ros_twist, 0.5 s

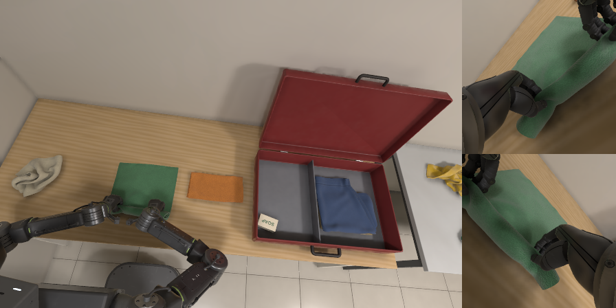R 425 -93 824, -11 -1 -99, 99 9 -11, 4, tips 15 34 103, 18 51 105, 4 51 105, -11 46 103, -24 46 92. L 425 68 823, -11 1 -99, -99 9 11, 5, tips 15 -34 103, 18 -52 105, 4 -51 105, -11 -46 102, -23 -47 92. Base. Camera 180 -328 1965, 45 -7 -89, 7 -99 12

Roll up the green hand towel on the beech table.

right_twist: {linear: {x: 0.041, y: 0.000, z: -0.008}, angular: {x: -0.02, y: 0.23, z: 0.01}}
right_gripper: {position: 0.000}
right_thumb: {thumb_x: 0.000, thumb_y: 0.000, thumb_z: 0.000}
right_index: {index_x: 0.000, index_y: -0.002, index_z: 0.000}
right_middle: {middle_x: 0.000, middle_y: 0.000, middle_z: 0.000}
right_ring: {ring_x: 0.001, ring_y: -0.002, ring_z: -0.001}
right_little: {little_x: 0.000, little_y: 0.000, little_z: 0.000}
left_twist: {linear: {x: 0.040, y: 0.001, z: -0.009}, angular: {x: 0.02, y: 0.24, z: 0.00}}
left_gripper: {position: 0.000}
left_thumb: {thumb_x: 0.000, thumb_y: -0.002, thumb_z: -0.001}
left_index: {index_x: -0.001, index_y: 0.002, index_z: 0.000}
left_middle: {middle_x: 0.000, middle_y: 0.000, middle_z: 0.000}
left_ring: {ring_x: 0.000, ring_y: 0.002, ring_z: 0.001}
left_little: {little_x: 0.000, little_y: 0.000, little_z: 0.000}
cmd_vel: {linear: {x: 0.000, y: 0.000}, angular: {z: 0.000}}
